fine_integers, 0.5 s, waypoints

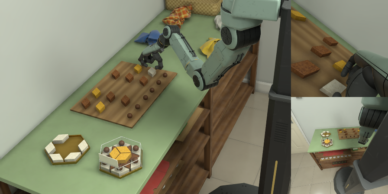R 633 -359 825, 0 0 -100, 100 -7 0, 27, tips 22 24 128, 22 88 130, 8 52 89, -13 49 79. Base. Camera -228 1336 1996, 39 -72 -58, -90 -42 -8
63338,-35860,82522,-22997,-21388,58,2717,2199,2396,12846,2198,8826,13042,800,5221,8950,-1338,4851,7932,0,0,0

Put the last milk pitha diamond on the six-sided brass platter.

63340,-35927,79696,-23010,-21400,53,2708,2205,2404,12839,2186,8817,13043,801,5232,8909,-1339,4881,7874,2,0,-3
